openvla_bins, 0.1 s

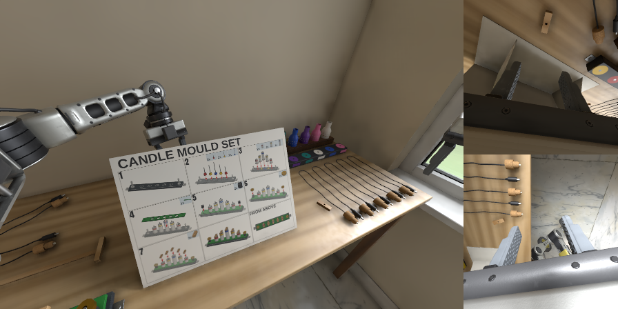R 463 49 336, 0 82 58, 61 46 -65, 62. L -173 22 516, 26 92 29, 75 -38 54, 58. Base. Camera 1242, 0 -82 -58

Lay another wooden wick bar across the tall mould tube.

128 128 128 128 128 128 144 127 143 137 128 127 127 135 128 128 128
